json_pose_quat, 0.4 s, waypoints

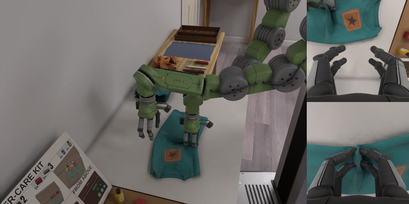R 465 89 15, 0 0 -100, 25 97 0, 4, tips 18 -11 144, 18 9 143, -18 10 144, -18 -8 143. L 640 173 162, 0 0 -100, 25 97 0, 60, tips 18 38 147, 18 -38 147, -18 -38 147, -18 38 147. Base. Camera 538 1052 916, 8 -82 -57, -100 -6 -5
{"right": {"position": [0.465, 0.089, 0.015], "rotation": [0.001, 0.128, 0.992, 0.001], "gripper": 0.004, "thumb": [0.018, -0.011, 0.144], "index": [0.018, 0.009, 0.143], "middle": [-0.018, 0.010, 0.144], "ring": [-0.018, -0.008, 0.143]}, "left": {"position": [0.640, 0.173, 0.162], "rotation": [0.001, 0.127, 0.992, -0.001], "gripper": 0.060, "thumb": [0.018, 0.038, 0.147], "index": [0.018, -0.038, 0.147], "middle": [-0.018, -0.038, 0.147], "ring": [-0.018, 0.038, 0.147]}, "base": [0.000, 0.000, 0.000]}

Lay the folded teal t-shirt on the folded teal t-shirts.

{"right": {"position": [0.464, 0.088, 0.016], "rotation": [0.011, 0.128, 0.992, 0.021], "gripper": 0.000, "thumb": [0.018, 0.017, 0.127], "index": [0.018, -0.030, 0.115], "middle": [-0.018, -0.029, 0.116], "ring": [-0.018, 0.029, 0.116]}, "left": {"position": [0.635, 0.157, 0.156]}}
